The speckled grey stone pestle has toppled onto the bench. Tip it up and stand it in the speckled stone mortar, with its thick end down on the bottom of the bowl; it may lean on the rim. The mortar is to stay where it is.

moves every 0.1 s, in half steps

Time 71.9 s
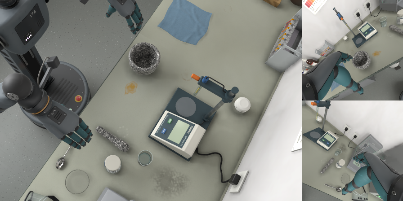C571 R464719301500600500586500448096t515488623i521606624m504606625r487607622l472604602e394716309 L497744404500600500414500552096t515512623i521394624m504394625r487393622l472396602e484724477

R499500501 L499500501m500501500r500501500
L496502490499506499500t500497501i500502501l500501500
L494508476497516497500t500492502i500504501m500502500r500504500l500502501
L491514459497524494500t500498500i500501500m500501500r500503500l500502501
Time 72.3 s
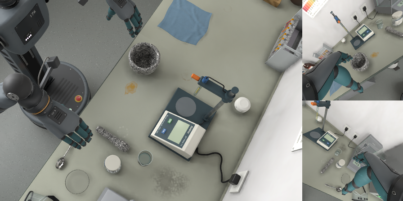C571 R464719301500600500586500448096t515488623i521606624m504606625r487607622l472604602e395716309 L497745400501600499419502558096t515507624i521398625m504395625r488396622l472397603e485724477

L490518446497532494500t500488503i500507502m500506500r500504500l500503502
L487520440496536493500t500501500i500502500m500503500l500500501
L489520439493536493500t500496501i500503501m500501500r500504500l500503502
L490522440494536494500t500491501i500505501m500500501
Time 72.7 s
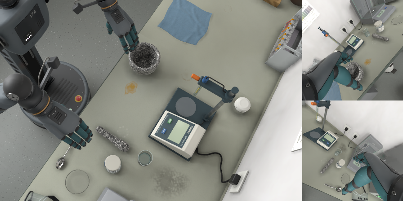C571 R464719301500600500586500448096t515488623i521606624m504606625r487607622l472604602e395716309 L495750386505600495437507578090t515504625i521400626m504398625r488400622l472400605e488726471

L490522440494536494500t500500499i500499500m500501500r500503500l500503501
R497498503 L489522439493536493500t500496501i500504501m500504500r500503500l500503501
L489522439495536491500t500506499i500499499m500501500l500501501e512512466
L489522439496536493500t500500499i500502499m500505500r500504500l500502501
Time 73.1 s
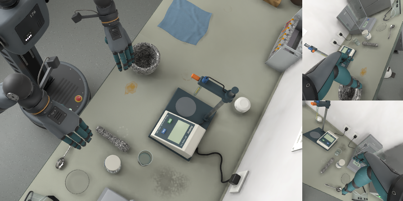C571 R464719301500600500586500448096t515488623i521606624m504606625r487607622l472604602e394716309 L493755372509599490462513592085t515501626i521404626m504400626r488403622l472403606e491729464

L490522438494536494500t500502499l500502501
L490524438494536494500t500500499i500502500r500504500l500504502
L490524438493536493500t500498499i500504500m500505500r500503500
L489524436493536493500i500504500m500505500r500504500l501504502
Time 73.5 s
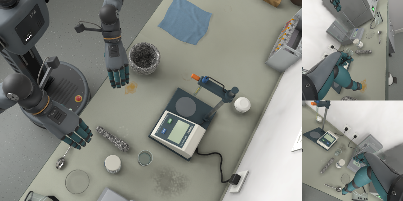C571 R464719301500600500586500448096t515488623i521606624m504606625r487607622l472604602e394716309 L491760357510598484489517598079t515500625i521407626m504406625r488408621l472406608e494734454

L489526436496536493500t500497500m500505500r500504500
L489526436496536493500t500495500i500504500m500505500r500504500l500504501
L489526433493536493500t500495500i500504500m500505500r500504500l500503501
L490528432493536493500i500504500m500505500r500504500l500504501
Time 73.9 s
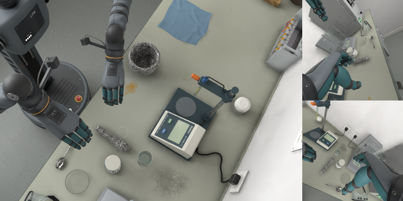C571 R463719301500600500586500448096t515488623i521606624m504606625r487607622l472604602e394716309 L489766342509597478517520596068t515495624i521411626m504413626r488413621l472411609e494739441

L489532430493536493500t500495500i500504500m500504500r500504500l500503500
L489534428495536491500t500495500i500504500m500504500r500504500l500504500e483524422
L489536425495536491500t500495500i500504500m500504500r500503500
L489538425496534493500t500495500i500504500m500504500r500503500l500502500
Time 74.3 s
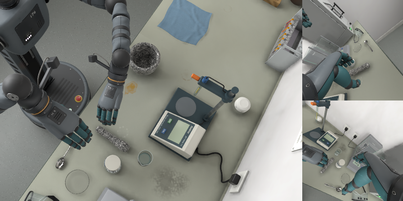C571 R463719300500600500586500448096t515488623i521606624m504606625r487607622l472604602e394716309 L487774324507596473544522587058t515490624i521416626m504418626r488417621l472415609e490745424

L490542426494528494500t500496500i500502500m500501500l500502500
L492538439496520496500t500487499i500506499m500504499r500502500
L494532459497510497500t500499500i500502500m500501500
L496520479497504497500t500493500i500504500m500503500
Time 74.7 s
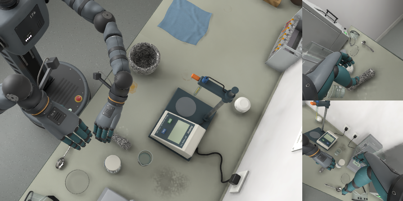C571 R463719300500600500586500448096t515488623i521606624m504606625r487607622l472604602e394716309 L485782311505595470555522580048t515483624i521420625m504420625r488419622l472417609e481749407

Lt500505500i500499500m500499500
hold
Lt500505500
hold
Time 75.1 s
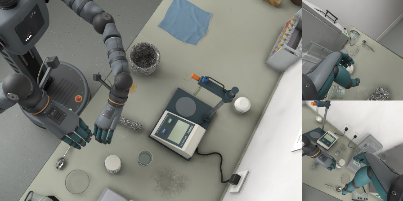C571 R463719301500600500586500448096t515488623i521606624m504606625r487607622l472604602e394716309 L485783311506595469556523580051t515486624i521420625m504420625r488419622l472417609e480749406

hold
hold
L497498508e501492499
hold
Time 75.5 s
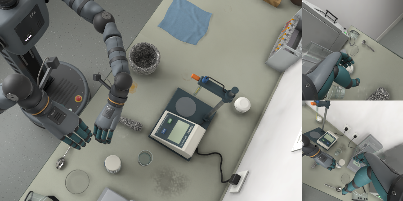C571 R463719300500600500586500448096t515488623i521606624m504606625r487607622l472604602e394716309 L485783311506595469556522580052t515487624i521420625m504420625r488419622l472417609e480749407

hold
L497498506
hold
L498498507
L509494521503496506500
L523490542507490510500
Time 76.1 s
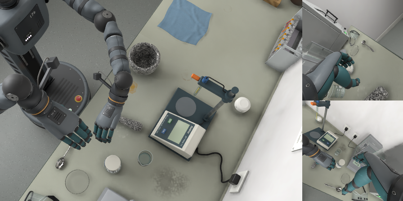C571 R463719300500600500586500448096t515488623i521606624m504606625r487607622l472604602e394716309 L486782313505595470554523581052t515487624i521420625m504420625r488419622l472417609e481748408

L533490557507484513500
L537494562507482516500t500499500r500501500l500501500
L533510555508484514500i500501500m500501500
L524528546507488510500t500497500i500502500m500502500r500502500l500502500
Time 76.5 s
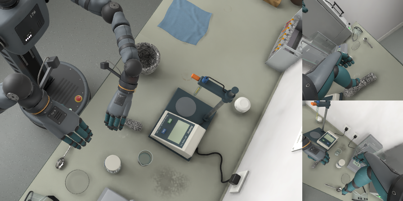C571 R464719301500600500586500448096t515488623i521606624m504606625r487607622l472604602e394716309 L494782325498597476541523588052t515486624i521420625m504420625r488420622l472418609e488749419

L513548529504494507500t500497500m500501500r500504500l500503500
L504558513t500489499i500505500m500502500r500505500l500505500
L497552503t500497500i500504500m500504500l500503500
L499538501t500498500i500504500m500505500r500503500l500503500e494514494
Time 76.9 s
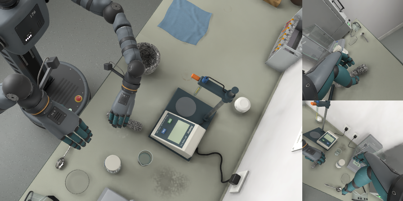C571 R463719300500600500586500448096t515488623i521606624m504606625r487607622l472604602e394716309 L495793328495597478538523590041t515479624i521424625m504422625r488424622l472422609e488756421

L498520504t500499500m500501500
Lt501487497i500506499m500502499
L498500504t500499500i500501500m500501500
Lt500493499i500504500m500504500r500505500l500505500
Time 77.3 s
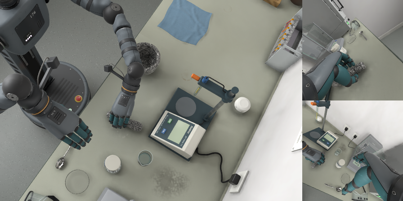C571 R463719301500600500586500448096t515488623i521606624m504606625r487607622l472604602e394716309 L495796328495597478538522590031t516473623i521429625m504426625r488426622l472424609e488756422

Lt501487497i500508499m500506499r500506500l500506500
Lt502475492i500515497m500509498l500506500
Lt502476491i500513496m500508498r500503500
Lt502478492i499516495m500508498r500505499l500504500
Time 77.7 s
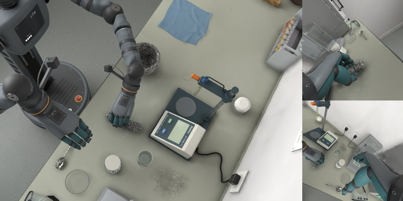C571 R463719300500600500586500448096t515488623i521606624m504606625r487607622l472604602e394716309 L495796328495597478538522590022t516468622i521431625m504431624r488431622l472430609e488756421

Li499517495
Lt502478492l500503500
Lt502476491m500508498r500504499l500502500
Lm500507499
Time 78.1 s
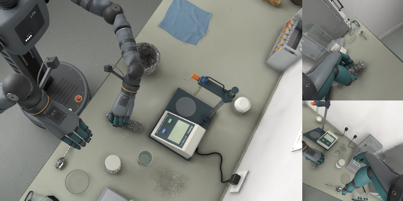C571 R463719301500600500586500448096t515488623i521606624m504606625r487607622l472604602e394716309 L495796328495597478539522589022t516468623i521432625m504432624r488433621l472434609e488756421

hold
L499494501503496506500
L500488500505492514500
L500480497508488523500
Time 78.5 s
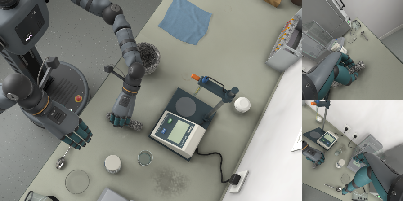C571 R463719301500600500586500448096t515488623i521606624m504606625r487607622l472604602e394716309 L495795328491597479535522591021t516468623i520432625m504432625r487433621l472434609e487756420

L499476496508484528500
L500476494508482528500
L500478494506480527500
L503478494505478528500
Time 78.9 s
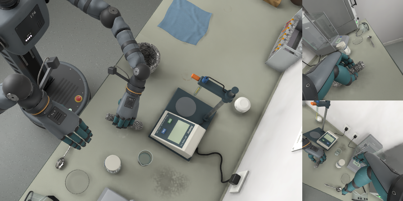C571 R463719300500600500586500448096t515488623i521606624m504606625r487607622l472604602e394716309 L495790326473595483518522596021t516468623i520432625m504432625r487433621l472434609e485753415

L504478496505476528500
L504478496504476527500
L506480494501476527500
L509480497499474525500
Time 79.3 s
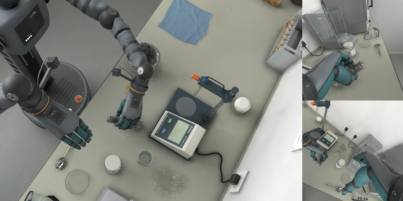C571 R463719301500600500586500448096t515488623i521606624m504606625r487607622l472604602e394716309 L496786323457588479495521598021t516468623i520432625m504432625r487433621l472434609e485753414

L510480499498474527500
L511482500498474527500
L511484500497474525500
L511484503495474524500t501476490m501508497
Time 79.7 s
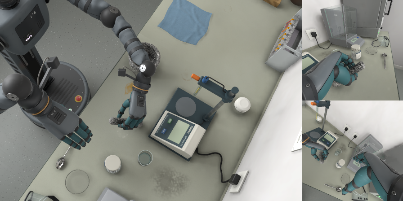C571 R463719300500600500586500448096t515488623i521606624m504606625r487607622l472604602e394716309 L499782322446579470475520595021t515468623i520432625m504432625r487432622l472434609e486755417

L513484505494474525500
L514484506492474524500e509508524
L513484507492474524500e509508527
L512486510491472522500e512510530
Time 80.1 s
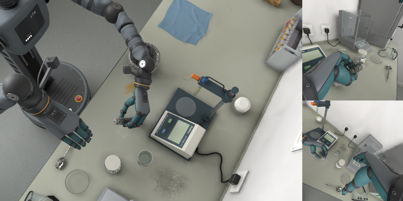C571 R463719301500600500586500448096t515488623i521606624m504606625r487607622l472604602e394716309 L502779321441566455453517587021t515469623i520433625m504432625r487432622l472434609e489757424

L514484512491474522500
L518472519490478524500
L523456527485484525500
L525436540485492522500
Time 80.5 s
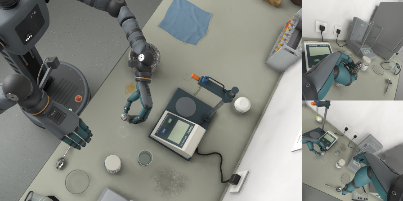C571 R463719300500600500586500448096t515488623i521606624m504606625r487607622l472604602e394716309 L506774323439551439436513576021t515469623i520433625m505432625r488434621l472434609e491759432

L521420551490498518500
L517410558491502511500
L513412565494502506500
L510428577e509472555
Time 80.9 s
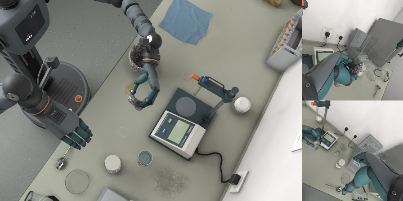C571 R463719301500600500586500448096t515488623i521606624m504606625r487607622l472604602e394716309 L511754336435538435433511573021t515469623i520433625m505432625r488434621l472434609e493755442

L509446591e504480568
L508464601e498492574
L507476603499500501500e493496576
L509486605
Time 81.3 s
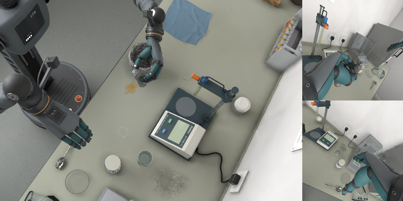C571 R464719301500600500586500448096t515488623i521606624m504606625r487607622l472604602e394716309 L513745356435538434433511573021t515469623i520433625m505432625r488434621l472434609e493751460

L509492605
L506498599
L505500589
L504502571
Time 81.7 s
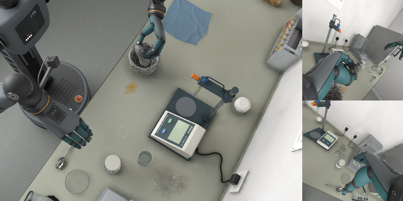C571 R464719301500600500586500448096t515488623i521606624m504606625r487607622l472604602e394716309 L515744376435538434432511573021t515469623i520433625m505432625r488434621l472434609e488752475

L502502551
L499502528500502500500
hold
hold
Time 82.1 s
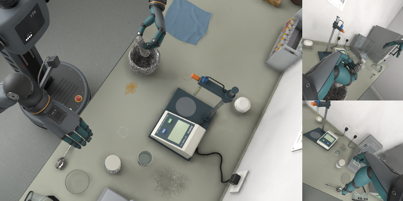C571 R464719301500600500586500448096t515488623i521606624m504606625r487607622l472604602e394716309 L516745385435537434433511573021t515469623i520433625m505432625r488434621l472434609e486753479

Lt503475491m500508497r500502500
hold
hold
hold
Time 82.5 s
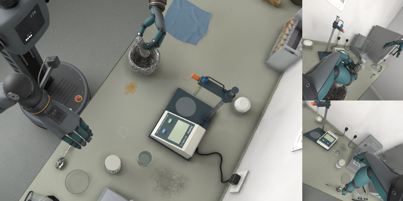C571 R464719301500600500586500448096t515488623i521606624m504606625r487607622l472604602e394716309 L516745385434537434433511573021t515469623i520433625m504432625r487434621l472434609e486753479

L496498498
hold
hold
L497498500
hold
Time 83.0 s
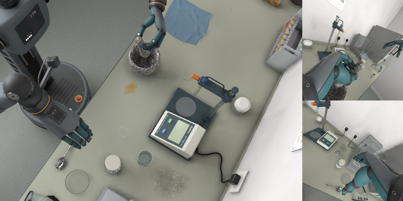C571 R464719301500600500586500448096t515488623i521606624m504606625r487607622l472604602e394716309 L515745385434537435433511573021t515469623i520433625m504432625r487434621l472434609e486753479

L497508500500500497500
L494526500
L493544501499500496500e496514504
L492556500499502493500e494514506
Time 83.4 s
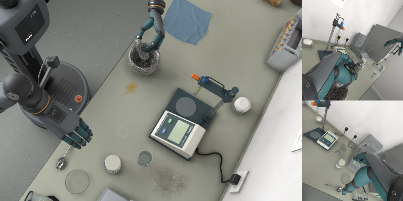C571 R464719301500600500586500448096t515488623i521606624m504606625r487607622l472604602e394716309 L515749384435538434433512573021t515469623i520433625m504432625r487434621l472434609e485754480

L492560500
L494556500500500497500
L496550501500500497500
L496540501
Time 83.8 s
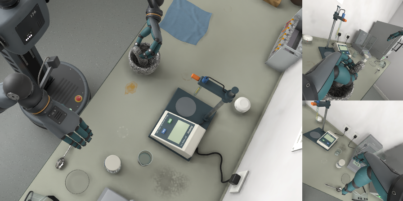C571 R464719301500600500586500448096t515488623i521606624m504606625r487607622l472604602e394716309 L514764384436540435434515574021t515469623i520433625m504432625r487434621l472434609e484759481

L497530500500500497500
L497520500
L497512500
hold
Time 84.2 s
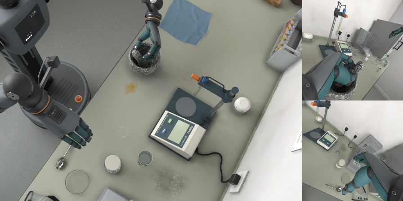C571 R464719301500600500586500448096t515488623i521606624m504606625r487607622l472604602e394716309 L514769384436541435435516574021t516469623i520432625m504432625r487434621l472434609e483761481

hold
hold
L493500498503500494500
L486500497506500489500
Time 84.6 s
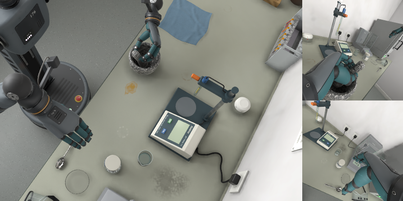C571 R464719301500600500586500448096t515488623i521606624m504606625r487607622l472604602e394716309 L514769384437542435435516574021t516468623i520432625m504432625r487434621l472434609e483760481

L485500495509500486500
L485502495509500486500
L486502494506500489500
L490502496506500492500
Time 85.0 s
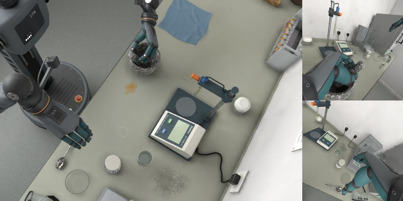C571 R464719301500600500586500448096t515488623i521606624m504606625r487607622l472604602e395716309 L511770383441552438437518575021t516468623i520432625m504432625r487434621l472434609e483759482

L494500500503500494500
hold
Lt501475489m500509496
hold
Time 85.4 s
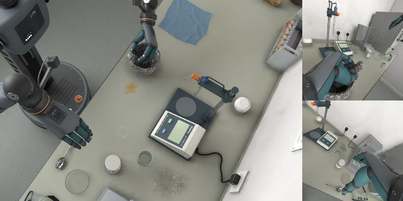C571 R464719301500600500586500448096t515488623i521606624m504606625r487607622l472604602e395716309 L511770382443554439437519575021t516468623i520432625m504433625r487434621l472434609e483758483

L497500500t500481493i500512497m500507497
Lt500493498i500504499m500502499r500501500
Lt500501500i500499500m500499500r500499500l500499500
Lt500501500i500499500m500499500r500498500l500498500
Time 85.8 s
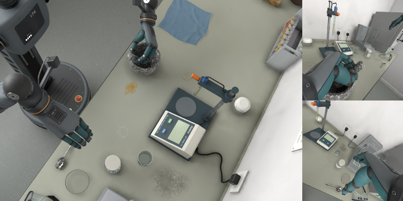C571 R464719301500600500586500448096t515488623i521606624m504606625r487607622l472604602e395716309 L511770382443554439437519575023t516470623i521431625m504432625r487434622l472434609e483758483

Lt500501500i500498500m500498500r500497500l500497500
Lt500502500i500498500m500497500r500497500l500497500
L500498503t500503500i500497500m500497500r500497500l500497500
L508484512t500503500r500497500l500497500
L518468522t500506500i500497500r500496500l500493500
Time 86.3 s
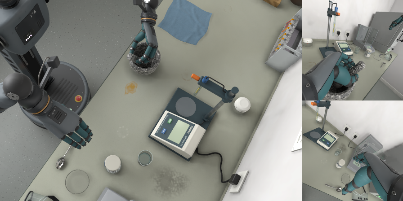C571 R464719301500600500586500448096t515488623i521606624m504606625r487607622l472604602e395716309 L512769383442554439437519575031t516473623i521428625m504428625r487429622l472430609e483758483

L529446536t499509500i500495500m500496500r500494500l500491500
L537428545t499506501i500498501m500498501r500497500l501494500
L540422545t499509501i500494501m500493501r500493500l501493500
L537424542t500504501i500498500m500497501r500497500l500498500e516468482
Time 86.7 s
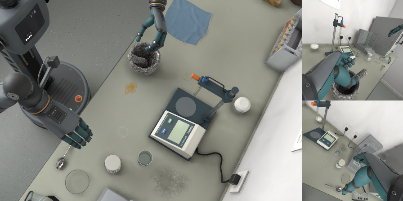C571 R464719301500600500586500448096t515488623i521606624m504606625r487607622l472604602e394716309 L520755392443554439437519575043t515481624i521423626m504425625r487424622l473421609e485753482

L530434535t500508500i500494499m500492500r500493500l500494500
L519450526r500495500l500495500
L508472514
hold
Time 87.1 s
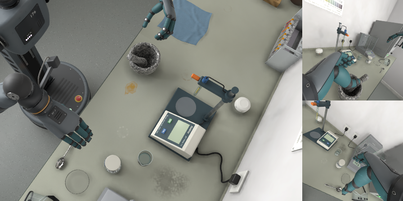C571 R464719301500600500586500448096t515488623i521606624m504606625r487607622l472604602e394716309 L525744398442554439437519575057t515489624i521418625m504417626r487417622l472415610e486748480

hold
hold
hold
hold
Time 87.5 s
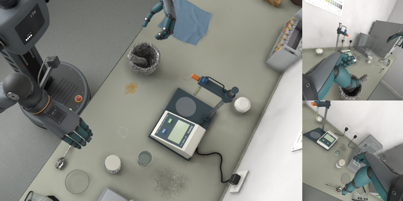C571 R464719301500600500586500448096t515488623i521606624m504606625r487607622l472604602e394716309 L525744398442554439437519575057t515489624i521418625m504417625r487417622l472414610e487748480

hold
hold
hold
hold
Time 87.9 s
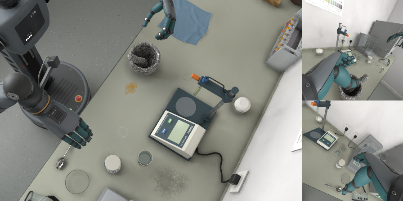C571 R464719301500600500586500448096t515488623i521606624m504606625r487607622l472604602e394716309 L525744398442554439437519575057t515489624i521418625m504417625r487417622l472414610e486748480

done
